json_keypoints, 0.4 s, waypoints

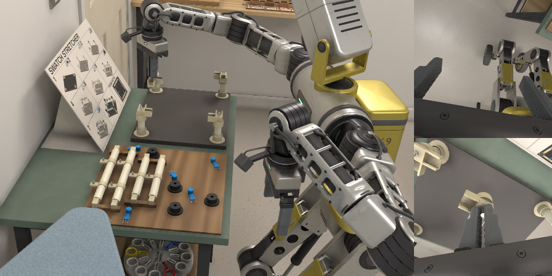R 468 -457 169, 0 1 -100, 51 -86 -1, 6. L 239 296 223, 0 0 -100, 0 -100 0, 110. Base. Camera 508 1121 920, -12 -84 -53, -99 11 5
{"right": {"points": [468.1, -458.5, 289.3, 461.0, -445.9, 169.4, 474.3, -468.4, 169.1]}, "left": {"points": [239.0, 295.7, 343.2, 239.1, 230.5, 223.3, 238.9, 360.5, 223.1]}, "base": [0.0, 0.0, 0.000]}

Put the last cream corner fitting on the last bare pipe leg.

{"right": {"points": [454.9, -612.8, 282.7, 449.6, -603.3, 162.8, 459.8, -620.5, 162.7]}}
